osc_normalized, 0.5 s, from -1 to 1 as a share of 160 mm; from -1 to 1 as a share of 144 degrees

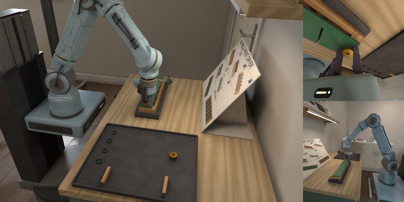R 493 -84 65, 0 0 -100, 76 -65 0, 26. Base. Camera 655 -872 575, -16 84 -53, 98 20 2

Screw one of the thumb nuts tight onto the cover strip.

[-0.062, -0.010, 0.000, 0.001, 0.003, -0.351, 0.99, 0.000, 0.000, 0.000]
